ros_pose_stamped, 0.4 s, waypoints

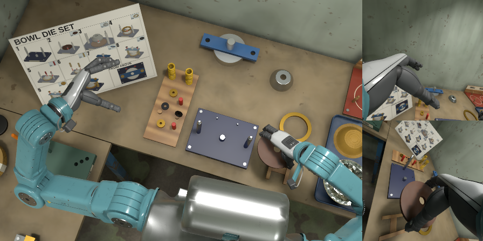R 370 -102 183, 0 0 -100, 60 80 0, 96, tips 15 -17 120, 21 112 121, 4 109 124. L 335 362 460, 40 -75 -53, -92 -34 -22, 96, tips 15 12 123, 21 -106 124, 4 -106 125. Base. Camera 18 75 1489, 26 9 -96, 30 -95 -1
right_pose: {position: {x: 0.3696, y: -0.1016, z: 0.1827}, orientation: {x: -0.318, y: -0.948, z: 0.001, w: 0.001}}
right_gripper: {position: 0.0960}
right_thumb: {thumb_x: 0.0152, thumb_y: -0.0167, thumb_z: 0.1204}
right_index: {index_x: 0.0212, index_y: 0.1115, index_z: 0.1206}
right_middle: {middle_x: 0.0041, middle_y: 0.1093, middle_z: 0.1243}
left_pose: {position: {x: 0.3345, y: 0.3618, z: 0.4595}, orientation: {x: 0.685, y: -0.542, z: 0.446, w: 0.195}}
left_gripper: {position: 0.0960}
left_thumb: {thumb_x: 0.0151, thumb_y: 0.0119, thumb_z: 0.1231}
left_index: {index_x: 0.0212, index_y: -0.1056, index_z: 0.1243}
left_middle: {middle_x: 0.0041, middle_y: -0.1062, middle_z: 0.1253}
base: {forward: 0.0000, left: 0.0000, turn_left: 0.000}

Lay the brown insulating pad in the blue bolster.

right_pose: {position: {x: 0.3841, y: -0.0026, z: 0.1862}, orientation: {x: -0.474, y: -0.881, z: 0.000, w: 0.003}}
right_thumb: {thumb_x: 0.0133, thumb_y: -0.0127, thumb_z: 0.1214}
right_index: {index_x: 0.0211, index_y: 0.1060, index_z: 0.1225}
right_middle: {middle_x: 0.0042, middle_y: 0.1039, middle_z: 0.1254}
left_pose: {position: {x: 0.3343, y: 0.3619, z: 0.4596}, orientation: {x: 0.685, y: -0.542, z: 0.446, w: 0.195}}
base: {forward: -0.0001, left: 0.0000, turn_left: 0.000}
